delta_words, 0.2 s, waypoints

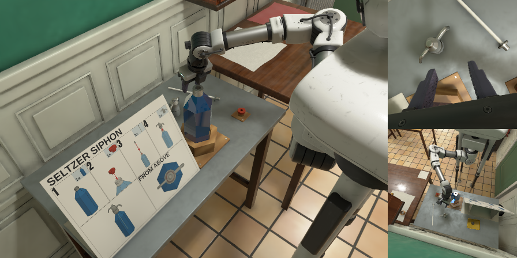R -17 710 914, -16 94 30, 82 -4 57, 48. Base. Camera 1632, -1 72 70, 100 1 0

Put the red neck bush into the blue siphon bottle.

R right 122 down 27 away 14 tipaway 3 cw 4 tipleft 3 B500500500
